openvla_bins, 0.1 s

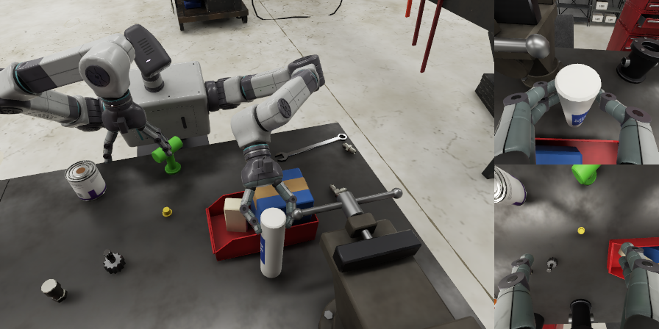R -274 -28 780, 3 70 71, 97 -18 13, 126, tips 0 -75 146, 12 74 147, -12 74 147. L 56 131 676, 20 96 -21, -98 18 -13, 46, tips 0 33 145, 12 -31 146, -12 -31 146. Camera 1674, -3 -70 -71

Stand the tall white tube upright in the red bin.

128 128 128 128 128 128 255 128 128 128 128 128 128 128 128 128 121 123 123 128 128 128 65 128 128 128 128 128 128 128 128 128
